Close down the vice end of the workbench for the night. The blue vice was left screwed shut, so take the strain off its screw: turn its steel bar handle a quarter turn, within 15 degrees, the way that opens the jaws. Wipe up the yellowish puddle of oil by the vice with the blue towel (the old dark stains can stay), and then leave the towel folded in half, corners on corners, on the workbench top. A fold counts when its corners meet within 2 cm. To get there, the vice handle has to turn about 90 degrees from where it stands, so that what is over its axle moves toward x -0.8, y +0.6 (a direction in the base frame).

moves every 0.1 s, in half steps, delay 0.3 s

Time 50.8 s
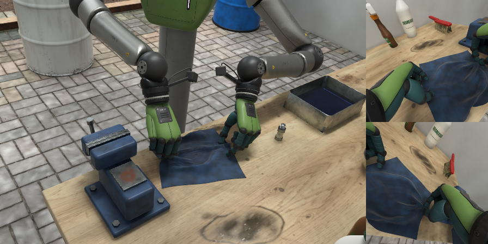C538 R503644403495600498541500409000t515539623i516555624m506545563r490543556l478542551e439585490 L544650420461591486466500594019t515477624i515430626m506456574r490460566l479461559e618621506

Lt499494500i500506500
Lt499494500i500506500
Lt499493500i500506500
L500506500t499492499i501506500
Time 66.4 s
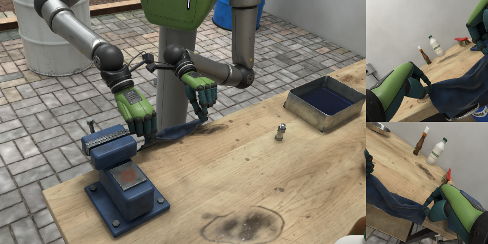C538 R492640413519597487558478421000t516540623i516555624m506545563r490543556l478542551e410592502 L529642440526581447452558566000t516461624i516446625m507456564r490457556l478458551e570653525

R532508459490502503500 L535506456517504522500
R532508459488502501500 L534504455515506524500e515490476
R530508460488502501500 L535506454515506524500t500486495i501512495l500500499e517490472
R530508460490502500500 L536506455515504524500t499487496i500511496e511490474
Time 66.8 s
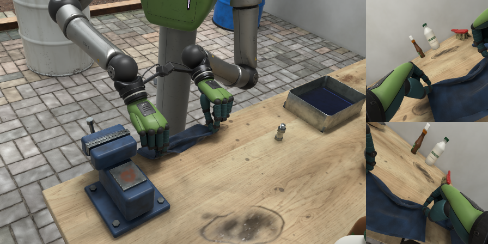C538 R499643404516597481557475422000t516540623i516555624m506545563r490543556l478542551e422593497 L536645431510590458445540573000t517461624i518447625m507455563r490457556l478458551e573652522

R528508464493502500500 L531506462517502522500t500486495i501512495e504492475
R523508470494502502500 L525506466516502521500t500487496i501511496
R518508474 L521508472514502519500t500492498i501507498
R515508476 L519508476513502518500l500500501
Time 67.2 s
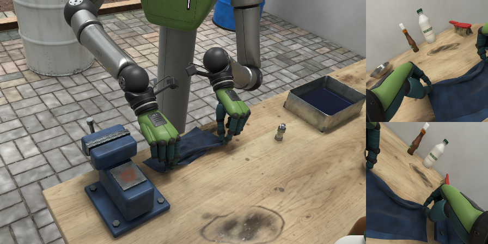C538 R506644395515595474556470423000t516540623i516555624m506545563r490543556l478542551e434594494 L543646421492595469442520579000t516461624i517447625m507455563r490457556l478458551e575650517

R512506483 L516506481511500514500t499492497
R507504490 L509504488506500508500t499491497i500508497m500501501
L504502495502500503500t500491497
R502502499
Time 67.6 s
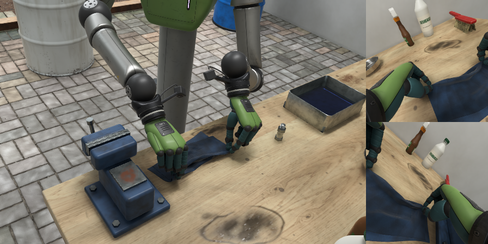C538 R510646389514595472556469423000t516540623i516555624m506545563r490543556l478542551e444595492 L547648416477595480441503581000t516461625i517447626m507455563r490457556l478458551e575649512

L500500500
R500500500 Ll501501500
hold
Rt501512496i502488496 Lt500492498i501507498r500500501
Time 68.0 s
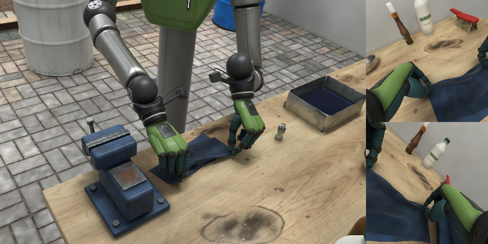C538 R511647388514595472556469423000t516540623i516555624m506545563r490543556l478542551e448595492 L548648415475595482441500581000t515461624i516447625m507456564r490457556l478458551e575648510

Rt501501499i501498499m500500502r500498502l501499502 Lt500499499i500500499m500500502r500502502l501501502
R500500497t500486501i499513501m500499504r500499503l501499503 Lt500509500i499490500m500501504r500502506l501501504
Rt500478501i499521501m500499510r500499506l501498507 Lt500515500i499485500m499501509r500501505l500501505
Rt499478501i498522501r500499505l501498506 Li499485500r500501503
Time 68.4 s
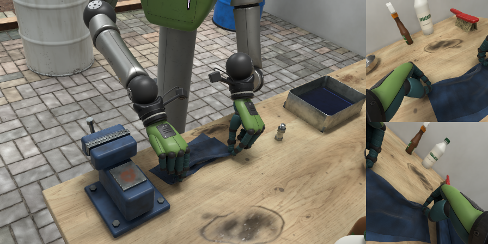C538 R511646388514595472556469423000t516540623i516555624m506545563r490543556l478542551e448595492 L548648415475595481441500581000t515461625i516447626m507456564r490457557l478459551e575648510

Ri499512500 Lr500500502
Rt500489501m500500503r500500502l500499502 Lm500500502r500500502l500500502
Rt500490501r500500502l500500502 Lm500500502r500500502
Rr500500502 Lr500500502
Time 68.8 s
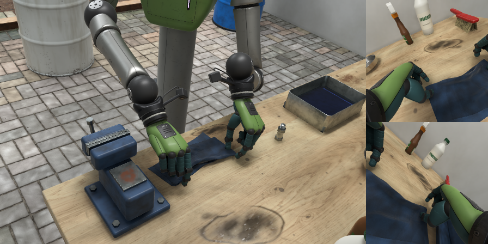C538 R511646388514595471556469423022t515523624i515576625m506543572r490541562l479539558e448595492 L548648415475595481441500581014t515474625i516432625m506457572r490459562l478460556e575648510

Rt500491501r500500502 Lr500500502l501500501
Li500501500r500500502
R500506500t500491500r500499501
R502508499499500498500r500499501 L500498500l500501501
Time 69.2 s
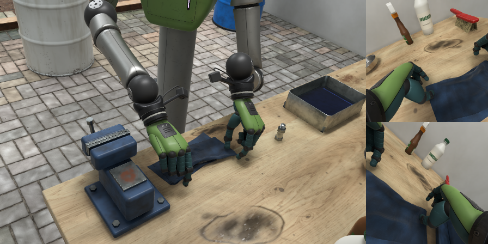C538 R511646388514595471556469423027t515519624i515577625m506543574r490541564l479539560e448594492 L548648415475595481441500581017t515476625i515430625m506457574r490459564l478460558e575648510

R502506496498500497500
R502506496494500495500t501493501 L500496500
R505506494487500490500 L500494500499500498500
R506506491482500486500t501497501 L500492500498500497500
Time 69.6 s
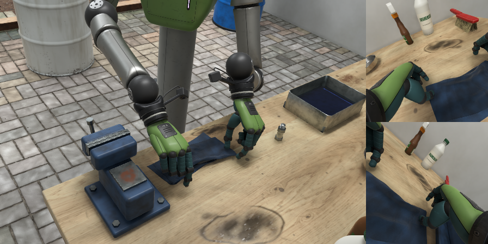C538 R511645388515595471556468423030t514516624i515577625m506543574r490540566l479539560e449594492 L548648415475595481441500581017t515476625i515431625m506457574r490460566l479461559e575648510

R507506490481498484500t501500501 L500490500495500496500
R506496491484496482500t502501501 L498482501492500496500
R500476497490494477500t502502500e482516506 L495466506488500491500
R494456505497490472500t502503500e468506504 L493456510483500488500
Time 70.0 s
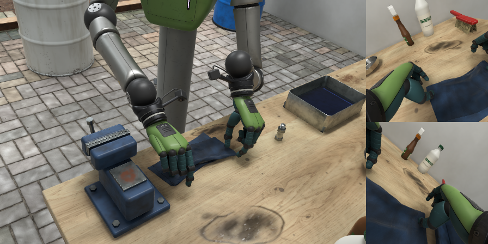C538 R513644385522590462553457427034t514511624i515577625m506543574r490540566l479539560e448597493 L548647415477595480441502581017t515476625i515431625m506457574r490460566l478461560e575648510

R493448520502484473500t500504499e455506506 L489456518478504487500
R500458540505480476500e443508510 L489468526479510488500
R507478567507480480500t499502500e431506514 L490482527480520490500
R512496583511478484500t499501500e427512519 L492494529480526493500
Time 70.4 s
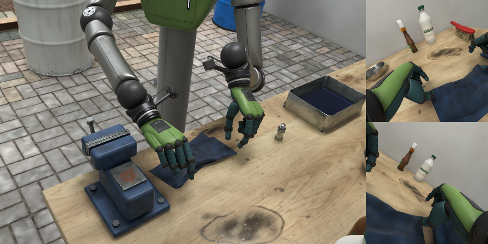C538 R513637385539583460549445433032t516514625i515577625m506543574r490540566l479539560e445600494 L547639416483594470442515580017t515476625i515431625m506457574r490460566l478461560e576648510

R515506594512478486500 L490500533481528494500
R517508592513478488500 L490504533481528494500
R515508591513478488500 L488506534481528494500
R515506584512480489500e465526526 L490504533484526495500
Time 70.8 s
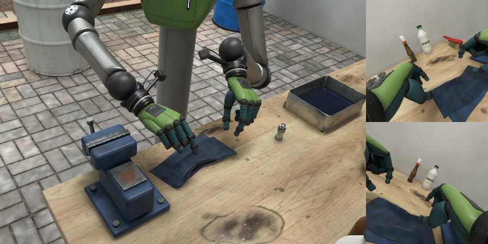C538 R515633401555579472552442437029t515516624i515577625m506543574r490540566l479539560e430602497 L545635422484589458456532584017t515476625i515431625m506457574r490460566l478461560e583649518

R512504563508484491500e476516518 L492502523488520497500
R507504540506490495500e487512512 L495502514492512499500
R503502518503496498500e495508506
L500500503499502498500
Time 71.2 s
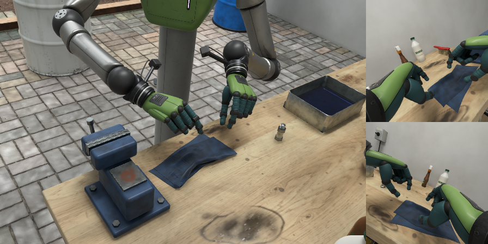C538 R519634420564576487556443440029t515516624i515577625m506543574r490540566l479539560e420607503 L543636429479584450475544586017t515476625i515431625m506457574r490460566l478461560e594647531

hold
L500502500500500500500
Lt501499500i499498500
Lt521495500i500486500m500499509r500500502
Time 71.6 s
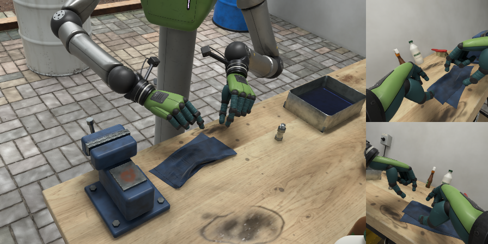C538 R519635424566575491557443441029t515516624i515577625m506543574r490540566l479539560e418609505 L542636430478583449479547586017t515476625i515431625m506457574r490460566l478461560e598646534

Lt543472490i500457494m498482539r499498524l500500510
Lt549452474i507440482m497434549r495465552l495487534
Lt530439459i509448477m498402524r493412540l485448542
Lt497442457i509468478m500409488r494404510l480420517
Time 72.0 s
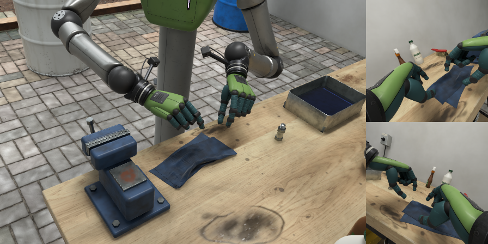C538 R519635424566575491557443441029t515516624i515577625m506543574r490540566l479539560e419609505 L542636430478583449479547586019t527473625i515422625m506457580r490460568l478461560e598646534

Lt487463471i506485487r497434484l485433494
Lt490486489i503497498m501489492l493470487
Lt497504505i497513512m500513510r500494494l499493493
Lt496519513i491545528m500556521r501528515l501509506
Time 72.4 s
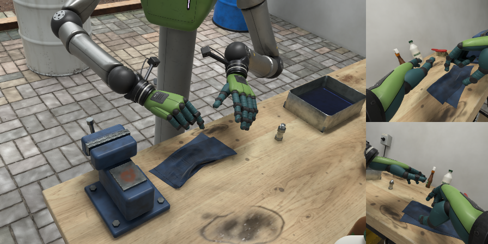C538 R519635424566575491557443441029t515516624i515577625m506543574r490540566l479539560e419609505 L542636430478583449479547586030t566404579i524361602m504356611r483372612l461398601e598646534

Lt485532514i491574525m501593495r504578508l509547512
Lt471541505i496575512m502586461r507595471l517574488
Lt467541492i500547501m502549454r506567452l516564464
Lt471542491i501523496m501514472r503523457l514529460
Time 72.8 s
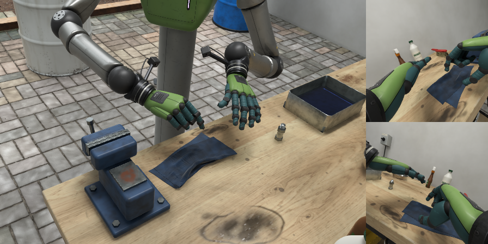C538 R519635424566575491557443441029t515516624i515577625m506543574r490540566l479539560e419609505 L542636430478583449479547586009t559410585i519385620m504387624r483376613l460388595e598646534

Lt473540492i500512497m500502493l505505478
Lt474540490i500511497m500501494r500500493l501501493
Rt501501500i500501500 Lt473542490i499508498m500501498l501500496
Rt521511500i501515500m499500510r500500502 Lt475540491i498507498m500501498
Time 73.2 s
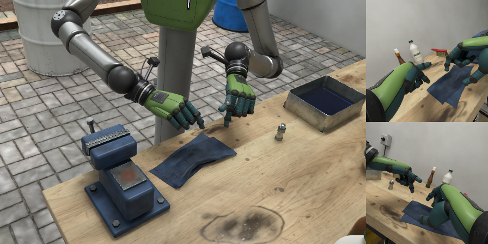C538 R519635424566575491557443441029t515516624i515577625m506543574r490540566l479539560e419609505 L542636430478583449479547586000t552414591i515440627m506456580r490460571l478461565e598646534

Rt545532490i504539492m498517538r499503524l501498507 Li498506498m500500498
Rt551553474i507551482m497564549r495536552l495513534 Lt490533495i498503499l499500500
Rt531565458i509547475m499599524r493589539l485551543 Lt495511498l499500500
Rt496560457i508526483m500592489r494595510l479577522 Lt496507499
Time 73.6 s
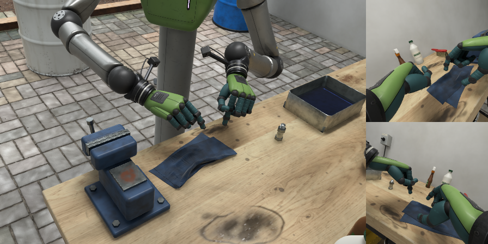C538 R519635424566575491557443441028t527522625i515586626m506543580r490540568l479539560e419609505 L542636430478583449479547586000t534435584i517449625m506457577r490460566l478461559e598646534

Rt486537473i505510492r497569481l483567495
Rt489517487i502504496m500511492r500517491l493533485 Lt499502499
Rt497500501i496489510m500487510r500501500l500512490 Lt498502499i498500500
Rt497484510i491458525m499442521r501469516l503493505 Lt498501499i499500500
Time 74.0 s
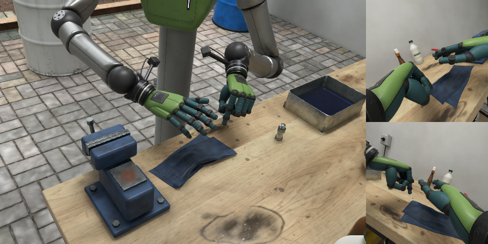C538 R519635424566575491557443441032t565594581i525639602m504644611r483628611l461599603e419609505 L542636430478583449479547586000t527455581i517451625m506457575r490460566l477461559e598646534

Rt487468514i492424526m501406493r504423504l509453513 Lt497500500i499501500
Rt475457506i496424512m502414459r506411471l516424490 Lt497500500
Rt470459495i499452501m502452453r506437448l515435464
Ri500479496m501488473r503478457l514469461 Lt498500500
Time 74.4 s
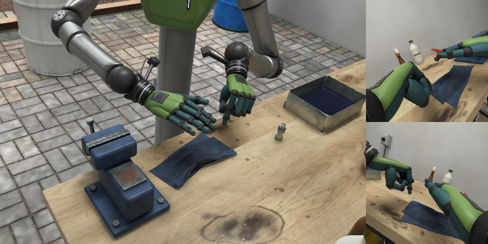C538 R519635424566575491557443441005t556593584i519615620m504612625r483620616l461613594e419609505 L542636430478583449479547586000t525457580i517451625m506457575r490460566l477461559e598646534

Rt488486496i500493498m501498492l505495477
Rt495496497m500500495r500500494 Li500501500
R501502502t497496499i501496499l500500496 L500502500
R504508505t498497499i501496499 L497508502
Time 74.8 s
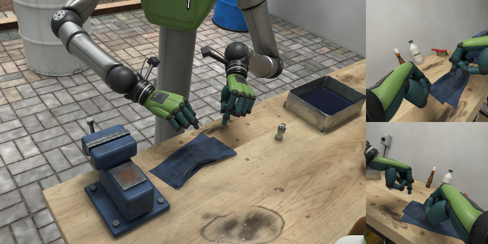C538 R519635424566575491557443441000t525549582i517552626m506544579r490540570l478538566e419609505 L542636430478583449479547586000t522456580i517452625m506457574r490460566l477461559e598646534

R506516511 L494516505497500500500
R510528517i499500500 L490528507493500498500i500499500e492506529
R512536523 L487538510492500499500e488508537
R515540526 L484540509492500499500e481510542
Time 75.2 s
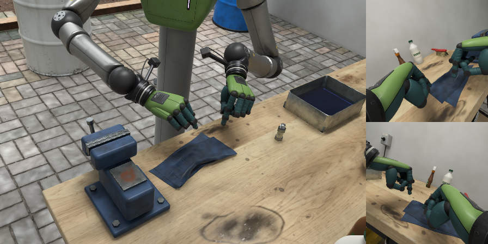C538 R520636424566575491557443441000t521545580i518547624m506544575r490541566l478538560e419609505 L542637430478583449479547586000t521456580i517453624m506457574r490460566l477461559e597646535

R512538523 L484538509492500499500i500498501e479510538
R509532516 L490532507494500499500i500498501
R506524508 L495524504497500500500
R502520503 L498520501
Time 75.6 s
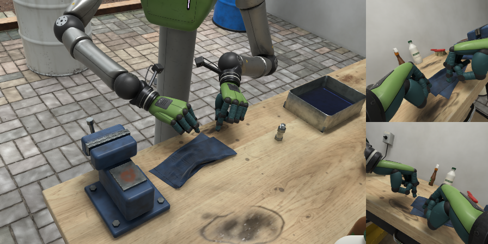C538 R522644429566575491557443441000t521544580i517548624m506544575r490541566l478538560e419614508 L539645432479580444479553583000t521457580i518455624m506457574r490460566l477461559e594647542

R500516500 L500516500i499499500
R500512500 L500510500
R500508500i500499500 L500506500
hold
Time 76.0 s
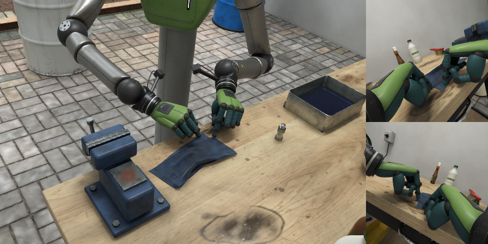C538 R524649431566575491557443441000t521544580i517548624m506544575r490541566l478538560e421618510 L538650433479579442479554582000t521456580i518453624m506457574r490460566l477461559e592648547

Ri500499500 L502502499i500498501
hold
Ri500501500
Li499498501
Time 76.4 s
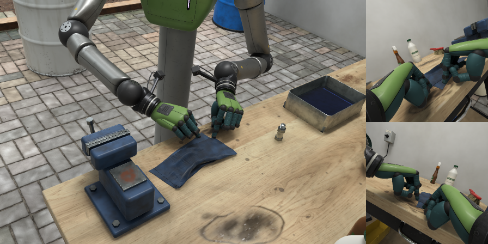C538 R524649431566575491557443441000t521544580i517547624m506544575r490541566l478538560e422619510 L538651433479579442479554581000t521457580i518454624m506457574r490460566l477461559e591649548

Ri500499500
Ri500502501 L500500497i500499500
L501498494
Ri500499500 L502500493
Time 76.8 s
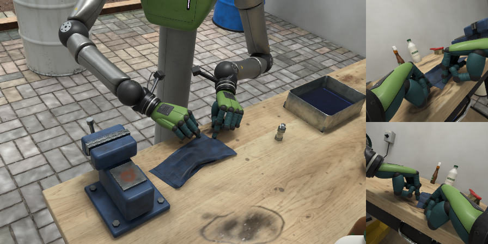C538 R524649431566575491557443441000t521544580i517548624m506544575r490541566l478538560e422619510 L538651433479579442479554582000t521456580i517453624m506457574r490460566l477461559e591649548

L501502494i500498501
Ri500497499 L500504497i499498501
L500506497
L500506500i499498501
